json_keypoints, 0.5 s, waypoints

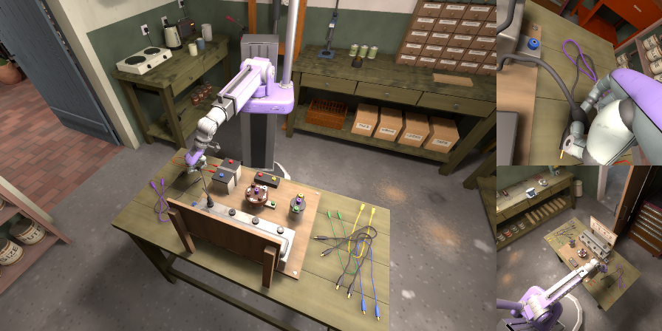R 602 -233 968, -15 7 -99, 65 -75 -15, 0, tips 18 35 104, 19 60 104, 7 33 70, -8 28 64, -17 31 56. Base. Camera 1309 93 1762, -69 -9 -72, -10 99 -2
{"arm": {"points": [619.4, -241.2, 1086.2, 595.4, -225.4, 969.2, 608.4, -240.4, 966.3], "thumb": [18.3, 34.7, 103.7], "index": [18.5, 60.3, 104.0], "middle": [6.7, 32.7, 69.9], "ring": [-8.2, 28.3, 64.1], "little": [-17.0, 30.9, 56.1]}, "base": [0.0, 0.0, 0.000]}

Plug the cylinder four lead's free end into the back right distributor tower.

{"arm": {"points": [656.4, -173.6, 1121.6, 654.3, -130.3, 1009.3, 670.2, -142.1, 1006.2], "thumb": [19.3, 46.1, 97.1], "index": [20.7, 49.2, 97.6], "middle": [6.6, 31.9, 71.0], "ring": [-8.2, 28.4, 63.1], "little": [-15.9, 30.6, 57.6]}, "base": [-0.2, 0.1, 0.000]}
